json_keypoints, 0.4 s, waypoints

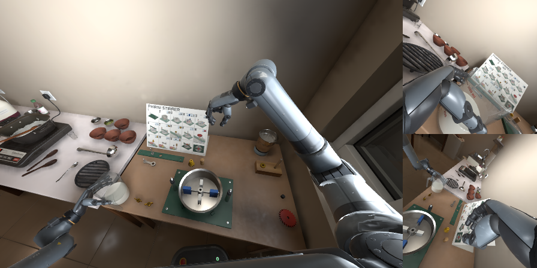R 529 -98 404, 0 0 -100, 43 90 0, 19, tips 17 29 124, 25 65 125, 6 65 125, -13 40 67. L 423 429 91, 38 -91 -18, -92 -39 -1, 96, tips 16 18 120, 30 -112 121, 6 -108 124, -18 -103 121. Base. Head -4 46. Camera 131 -5 753, 69 -5 -72, -7 -100 0
{"right": {"points": [528.7, -98.8, 523.9, 520.6, -116.2, 403.9, 537.3, -80.8, 404.0], "thumb": [16.8, 29.1, 123.8], "index": [25.1, 64.8, 124.5], "middle": [5.6, 64.7, 124.9], "ring": [-13.1, 40.3, 66.9]}, "left": {"points": [376.9, 537.4, 112.9, 369.1, 406.2, 91.0, 476.1, 451.0, 91.8], "thumb": [16.3, 18.0, 119.8], "index": [29.7, -111.9, 121.0], "middle": [5.6, -107.9, 124.1], "ring": [-17.6, -102.5, 121.3]}, "base": [0.0, 0.0, 0.000], "head": [-0.072, 0.802]}

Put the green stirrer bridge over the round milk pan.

{"right": {"points": [528.2, -99.7, 523.8, 520.6, -117.2, 403.7, 537.0, -81.5, 403.9], "thumb": [16.3, 28.7, 123.1], "index": [25.0, 65.1, 125.0], "middle": [5.6, 64.8, 124.8], "ring": [-13.2, 40.2, 66.6]}, "left": {"points": [376.5, 537.7, 114.7, 368.7, 406.4, 92.9, 475.7, 451.2, 93.7], "thumb": [16.9, 22.7, 116.6], "index": [30.3, -116.3, 117.7], "middle": [5.6, -113.4, 121.0], "ring": [-18.2, -108.3, 119.8]}, "base": [-0.5, 0.0, 0.000], "head": [-0.087, 0.792]}
